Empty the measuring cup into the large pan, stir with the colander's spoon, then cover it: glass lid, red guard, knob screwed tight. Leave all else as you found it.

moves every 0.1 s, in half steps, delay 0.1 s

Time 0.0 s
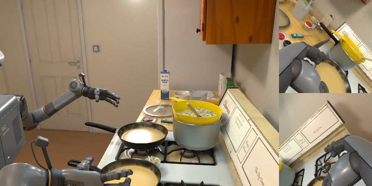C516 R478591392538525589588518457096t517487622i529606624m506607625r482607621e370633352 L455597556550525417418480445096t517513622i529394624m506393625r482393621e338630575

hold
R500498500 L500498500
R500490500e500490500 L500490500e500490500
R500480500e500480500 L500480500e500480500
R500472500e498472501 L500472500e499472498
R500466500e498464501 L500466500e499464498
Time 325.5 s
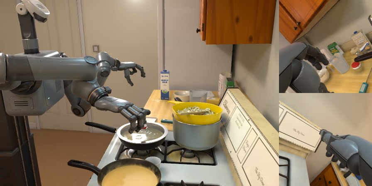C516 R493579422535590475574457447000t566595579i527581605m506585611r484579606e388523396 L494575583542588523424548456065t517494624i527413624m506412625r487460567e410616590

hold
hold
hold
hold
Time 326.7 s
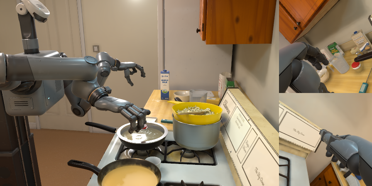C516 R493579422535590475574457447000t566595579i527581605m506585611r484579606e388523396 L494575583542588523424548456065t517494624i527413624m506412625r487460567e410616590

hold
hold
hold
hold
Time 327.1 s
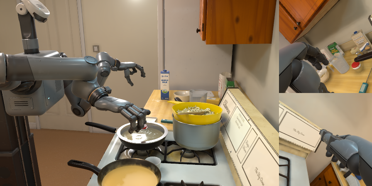C516 R493579422535590475574457447000t566595579i527581605m506585611r484579606e388523396 L494575583542588523424548456065t517494624i527413624m506412625r487460567e410616590

hold
hold
hold
hold
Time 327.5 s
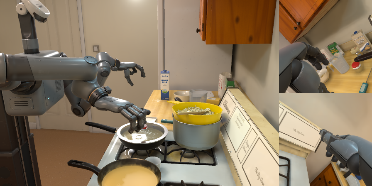C516 R493579422535590475574457447000t566595579i527581605m506585611r484579606e388523396 L494575583542588523424548456065t517494624i527413624m506412625r487460567e410616590

hold
hold
hold
hold
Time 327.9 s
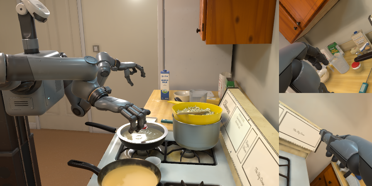C516 R493579422535590475574457447000t566595579i527581605m506585611r484579606e388523396 L494575583542588523424548456065t517494624i527413624m506412625r487460567e410616590

hold
hold
hold
hold
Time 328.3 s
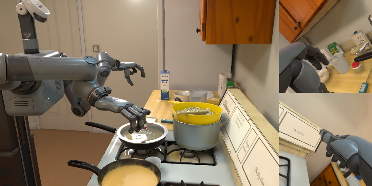C516 R493579422535590475574457447000t566595579i527581605m506585611r484579606e388523396 L494575583542588523424548456065t517494624i527413624m506412625r487460567e410616590

hold
hold
hold
hold
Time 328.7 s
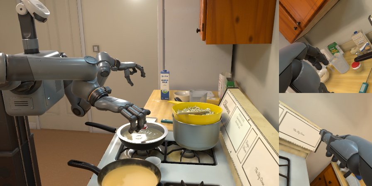C516 R493579422535590475574457447000t566595579i527581605m506585611r484579606e388523396 L494575583542588523424548456065t517494624i527413624m506412625r487460567e410616590

hold
hold
hold
hold
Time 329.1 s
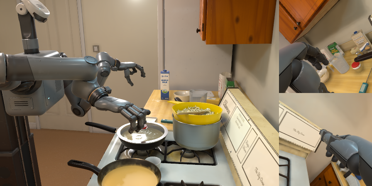C516 R493579422535590475574457447000t566595579i527581605m506585611r484579606e388523396 L494575583542588523424548456065t517494624i527413624m506412625r487460567e410616590

hold
hold
hold
hold
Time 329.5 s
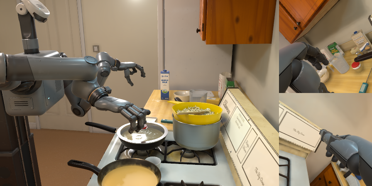C516 R493579422535590475574457447000t566595579i527581605m506585611r484579606e388523396 L494575583542588523424548456065t517494624i527413624m506412625r487460567e410616590

hold
hold
hold
hold
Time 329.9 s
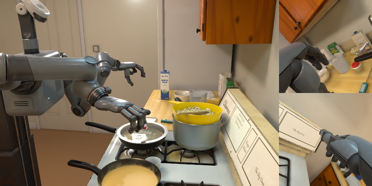C516 R493579422535590475574457447000t566595579i527581605m506585611r484579606e388523396 L494575583542588523424548456065t517494624i527413624m506412625r487460567e410616590

hold
hold
hold
hold
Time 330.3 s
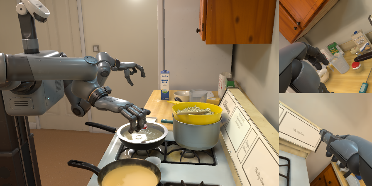C516 R493579422535590475574457447000t566595579i527581605m506585611r484579606e388523396 L494575583542588523424548456065t517494624i527413624m506412625r487460567e410616590

hold
R509498511
R518498524500500503500
R534496542501500504500
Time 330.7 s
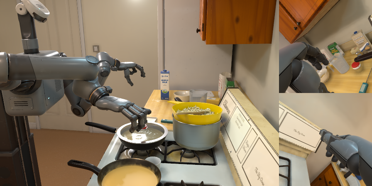C516 R495579423535591476574458447000t566595579i527581605m506585611r484579606e389522396 L494575582542588523424548456065t517494624i527413624m506412625r487460567e410616590

R550496560502498506500e591464522
R563494575502498506500
R569492586502498506500
R570494590504496507500
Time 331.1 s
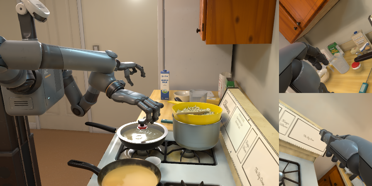C516 R506578437531592478576462447000t566595579i527581605m506585611r484579606e408515401 L494575582542588523424548456065t517494624i527413624m506412625r487460567e410616590

R570496590504496507500
R568498587504498507500e590484567
R566498586504498505500e580490571
R565500584504496505500
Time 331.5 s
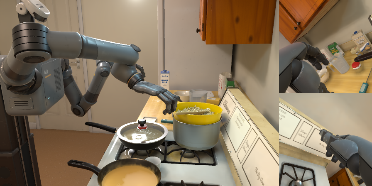C516 R522577457525595481579468448000t566595579i527581605m506585611r484579606e431511415 L494575583542588523424548456065t517494624i527413624m506412625r487460567e410616590

R564506583502496506500
R564506580504496505500
R562506578504496505500
R556504571503496503500
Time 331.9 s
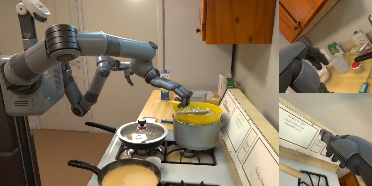C516 R536578476521596484582474449000t566595579i527581605m506585611r484579606e446513431 L494575583542588523424548456065t517494624i527413624m506412625r487460567e410616590

R548504559503498503500
R534502542
R519500525503498500500
R509500511
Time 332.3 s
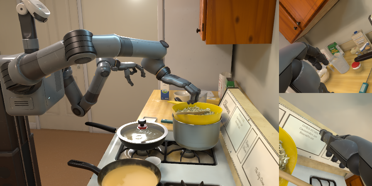C516 R545579488518597486583477449000t566595579i527581605m506585611r484579606e455517444 L494576583542588523424548456065t517494624i527413624m506412625r487460567e410616590

hold
hold
hold
hold
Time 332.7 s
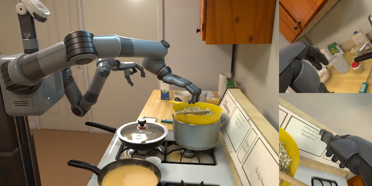C516 R546579488519597487583477450000t566595579i527581605m506585611r484579606e455518445 L494575582542588523424548456065t517494624i527413624m506412625r487460567e410616590

hold
hold
hold
hold
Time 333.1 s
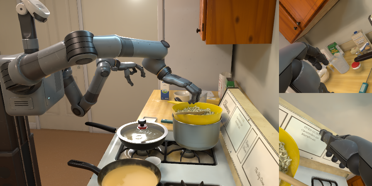C516 R546579488519597487583477450000t566595579i527581605m506585611r484579606e455518445 L494576583542588523424548456065t517494624i527413624m506412625r487460567e410616590

hold
hold
hold
hold
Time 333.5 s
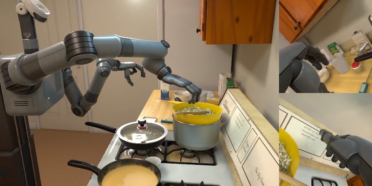C516 R546579488519597487583477450000t566595579i527581605m506585611r484579606e455518445 L494576583542588523424548456065t517494624i527413624m506412625r487460567e410616590

hold
hold
hold
hold
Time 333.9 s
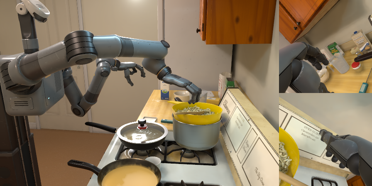C516 R546579488519597487583477450000t566595579i527581605m506585611r484579606e455518445 L494575583542588523424548456065t517494624i527413624m506412625r487460567e410616590

R500506500
R500516500
R498532501500502500500
R500544503
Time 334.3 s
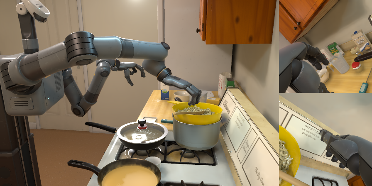C516 R546582488519597487583477450000t566595579i527581605m506585611r484579606e456518445 L494575583542588523424548456065t517494624i527413624m506412625r487460567e410616590

R498552504502500499500
R495554504
R490548506502502499500
R484540509
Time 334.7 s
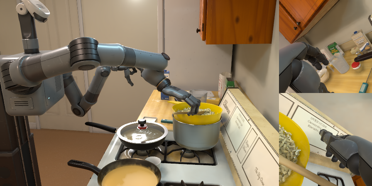C516 R546593489519597487583477449000t566595579i527581605m506585611r484579606e457523446 L494576583542588523424548456065t517494624i527413624m506412625r487460567e410616590

R478528514
R475522517
R475518514
R478514511
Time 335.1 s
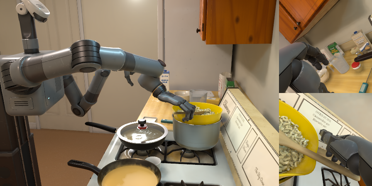C516 R541599493520597488582477448000t566595579i527581605m506585611r484579606e458525447 L494575583542588523424548456065t517494624i527413624m506412625r487460567e410616590

R485510507
R491506505
hold
hold
